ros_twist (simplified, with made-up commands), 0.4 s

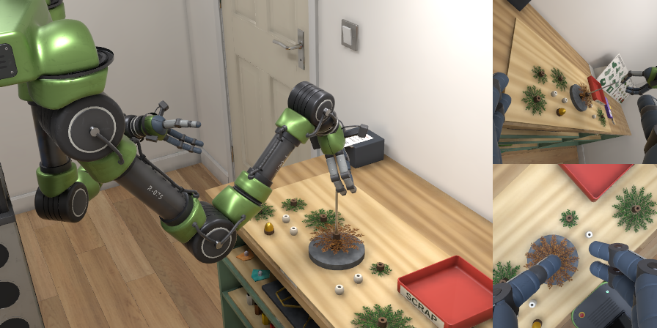R 646 -165 242, 21 -27 -94, -60 -80 10, 29, tips 0 -23 145, 12 23 147, -12 23 147. L 448 288 222, 81 -54 -22, -19 -61 77, 126, tips 0 75 145, 12 -74 147, -12 -74 147. Base. Camera -57 -1266 1005, 34 81 -48, 91 -41 -6

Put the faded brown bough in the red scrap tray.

right_twist: {linear: {x: 0.003, y: 0.051, z: 0.017}, angular: {x: -0.42, y: -0.37, z: 0.43}}
right_gripper: {position: 0.029}
right_thumb: {thumb_x: 0.000, thumb_y: 0.000, thumb_z: 0.000}
right_index: {index_x: 0.000, index_y: 0.000, index_z: 0.000}
right_middle: {middle_x: 0.000, middle_y: 0.000, middle_z: 0.000}
left_twist: {linear: {x: 0.000, y: 0.000, z: 0.000}, angular: {x: 0.00, y: 0.00, z: 0.00}}
left_gripper: {position: 0.126}
left_thumb: {thumb_x: 0.000, thumb_y: 0.000, thumb_z: 0.000}
left_index: {index_x: 0.000, index_y: 0.000, index_z: 0.000}
left_middle: {middle_x: 0.000, middle_y: 0.000, middle_z: 0.000}
cmd_vel: {linear: {x: 0.000, y: 0.000}, angular: {z: 0.000}}
